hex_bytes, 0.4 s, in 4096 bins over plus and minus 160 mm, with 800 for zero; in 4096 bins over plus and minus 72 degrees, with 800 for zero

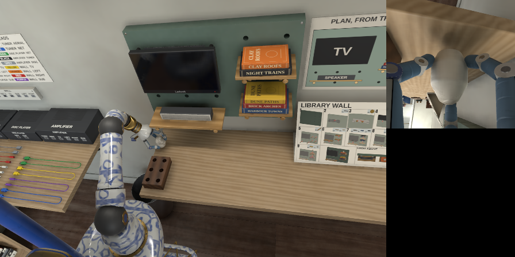R -391 1132 981, 56 83 1, 40 -28 87, 49, tips 0 -33 146, 26 15 146, -29 18 146. Base. Camera 1186, -13 73 67, 98 18 0

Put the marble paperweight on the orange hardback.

70B5FA4BB800800800C1B800800800800800800800800800800800800
